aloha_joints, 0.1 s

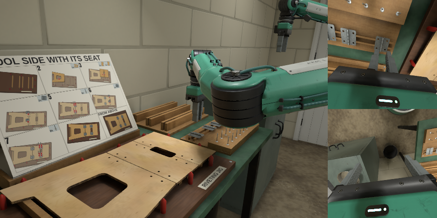R joints 142 64 -119 115 -63 99 -132, 458 -345 319, 0 0 -100, 0 100 0, 110. L joints 72 42 -71 99 78 -98 55, 603 219 72, 0 0 -100, -2 100 0, 18. Torso joints 577. Base. Camera 218 972 338, 56 -78 -27, -81 -59 4
[1.262, 0.736, -1.242, 1.727, 1.361, -1.711, 0.962, 0.16, 2.480, 1.114, -2.068, 2.008, -1.094, 1.721, -2.310, 1.00, 0.577, 0.000, 0.000, 0.000]

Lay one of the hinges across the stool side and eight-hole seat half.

[1.242, 0.727, -1.264, 1.731, 1.327, -1.685, 0.942, 0.16, 2.479, 1.115, -2.069, 2.010, -1.095, 1.719, -2.309, 1.00, 0.578, 0.000, 0.000, 0.000]
